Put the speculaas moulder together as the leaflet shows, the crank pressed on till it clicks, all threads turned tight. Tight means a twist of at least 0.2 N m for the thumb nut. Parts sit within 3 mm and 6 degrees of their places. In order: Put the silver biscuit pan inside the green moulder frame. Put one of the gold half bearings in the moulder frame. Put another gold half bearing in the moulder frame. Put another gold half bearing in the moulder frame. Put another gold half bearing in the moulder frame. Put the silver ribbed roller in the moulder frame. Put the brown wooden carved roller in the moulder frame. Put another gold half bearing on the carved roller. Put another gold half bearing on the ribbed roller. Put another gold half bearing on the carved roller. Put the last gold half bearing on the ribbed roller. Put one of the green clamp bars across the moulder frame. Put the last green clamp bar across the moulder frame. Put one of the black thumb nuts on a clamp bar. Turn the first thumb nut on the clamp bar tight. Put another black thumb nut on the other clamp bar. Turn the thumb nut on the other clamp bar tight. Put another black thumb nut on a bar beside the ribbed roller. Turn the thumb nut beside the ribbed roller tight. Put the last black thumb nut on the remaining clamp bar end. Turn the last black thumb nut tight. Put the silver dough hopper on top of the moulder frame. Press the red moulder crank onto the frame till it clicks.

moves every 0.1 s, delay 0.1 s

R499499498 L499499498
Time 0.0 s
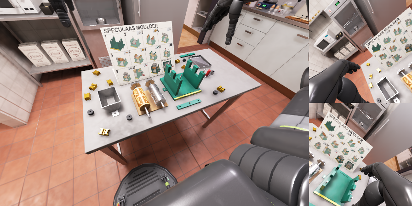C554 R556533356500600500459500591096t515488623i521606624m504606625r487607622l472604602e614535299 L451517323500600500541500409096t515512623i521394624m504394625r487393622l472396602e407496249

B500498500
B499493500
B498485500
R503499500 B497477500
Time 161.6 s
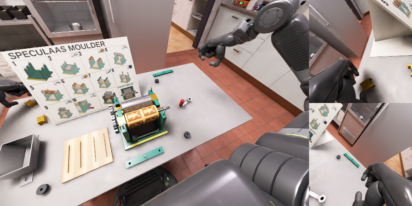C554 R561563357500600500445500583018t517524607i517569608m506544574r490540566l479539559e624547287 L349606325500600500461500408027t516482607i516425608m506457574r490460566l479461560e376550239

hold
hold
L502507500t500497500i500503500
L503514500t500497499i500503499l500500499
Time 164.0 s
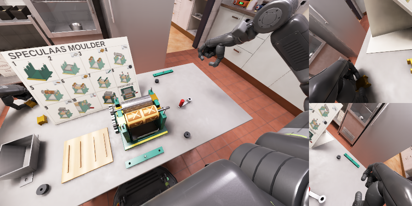C554 R561563357500600500444500583018t517524607i517569608m506544574r490540566l479539559e624547287 L349613325500600500461500408011t517472606i518436607m506457573r490460565l479461559e376553239

Lt500493497i501509497m500500497r500500497l501499497
Lm500500497r500500497
Lm500500497r500500497l500500498
Lm500500497r500500497l500500498
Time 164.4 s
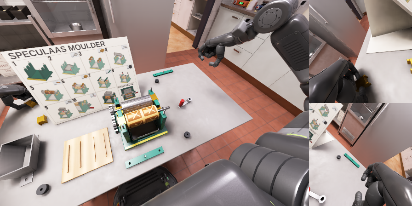C554 R561563357500600500444500583018t517524607i517569608m506544574r490540566l479539559e624547287 L349613325500600500461500408011t518472607i518436608m506457569r490460561l479460555e376553239

hold
Lm500500497r500499498l500499498
L500500499
hold
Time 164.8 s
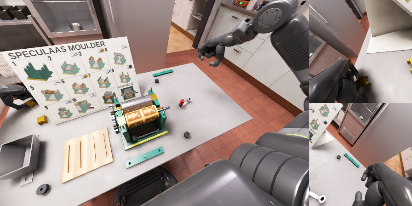C554 R561563357500600500444500583018t517524607i517569608m506544574r490540566l479539559e624547287 L349613325500600500461500408011t518472607i518436608m506457566r491460558l479460553e376553239

Lm500499498r499499499l500499499
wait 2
L500487499m500499500r500499499
L500472499500501500500e500484499
L500454500501502500500e500476499
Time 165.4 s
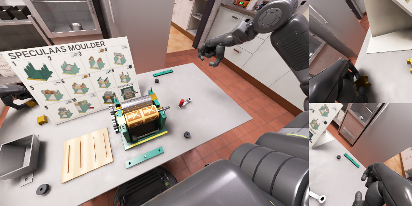C554 R561563357500600500444500583018t517524607i517569608m506544574r490540566l479539559e624547287 L349612325500600500461500408011t518472607i518436608m506455563r490458557l478458551e376553239

L501444499e500473502
L501440499500502500500
L501440499500503501500
L501441499
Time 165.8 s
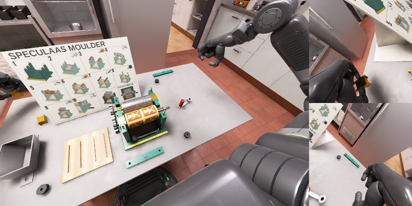C554 R561563357500600500444500583018t517524607i517569608m506544574r490540566l479539559e624547287 L349592325499600501458500409011t518472607i518436608m506455563r490458556l478458551e376543239

L501440499500502501500
L503440497500502500500
L508442495500503500500
Re500500499 L518447490500504501500e504471492
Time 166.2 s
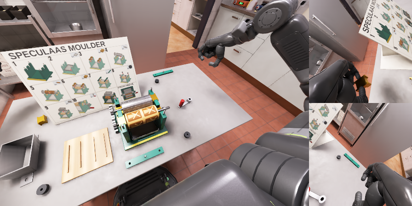C554 R561563357500600500444500583018t517524607i517569608m506544574r490540566l479539559e624547287 L350569325498600501455500411011t518472607i518436608m506455563r490458556l478458551e380533243

L529454484500506502500
L538468477500507502500
L545481474500508502500
L549492472500508501500
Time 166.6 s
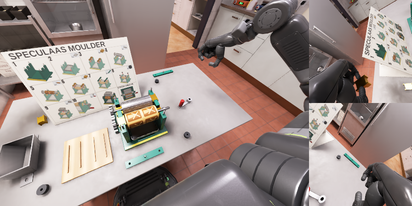C554 R561563357500600500444500583018t517524607i517569608m506544574r490540566l479539559e624547287 L360551320496600501449499414011t518472607i518436608m506455563r490458556l478458551e378524234

L551497472500508501500e489500462
L553499472500508501500e492500466
L554499472500508501500e495498472
L554500474500508501500
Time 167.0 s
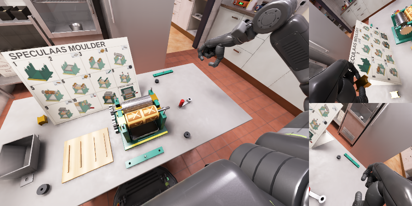C554 R561563357500600500444500583018t517524607i517569608m506544574r490540566l479539559e624547287 L380549310493600502440497420011t518472607i518436608m506455563r490458556l478458551e374523218

L555500476500508501500
L556500480500508501500
L558500483500508501500
L558499487500508501500e505488504
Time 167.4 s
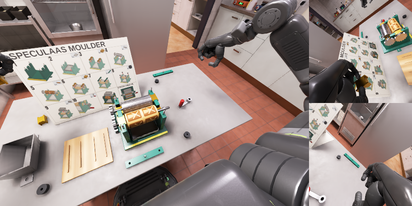C554 R561563357500600500444500583018t517524607i517569608m506544574r490540566l479539559e624547287 L402549300491600503431496427011t518472607i518436608m506455563r490458556l478458551e373523212

L558499491500507501500
L559499494500506501500
L559500497500506501500
L558500500500506501500e516480527
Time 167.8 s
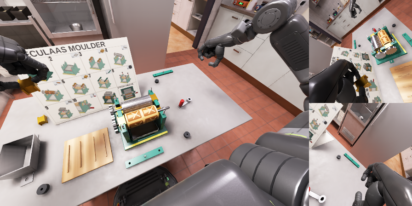C554 R560563357500600500444500583018t517524607i517569608m506544574r490540566l479539559e624547287 L426549297489599504425494434011t518472607i518436608m506455563r490458556l478458551e375517216

L559499503499506501500e520477531
L558499505500505501500e524476532
L558499507500505501500e527478535
L557499507500506501500e531480536
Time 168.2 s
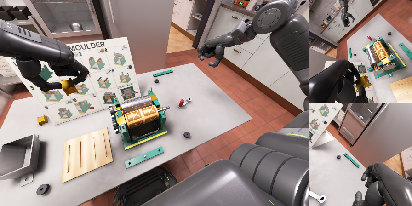C554 R560563357500600500444500583018t517524607i517569608m506544574r490540566l479539559e624547287 L449549298487599504420491441011t518472607i518436608m506455563r490458556l478458551e383509228

L557499507500506501500e534481535
L557499507500505501500e537483534
L558499507500505501500e541484533
L557499506500506501500e543487531
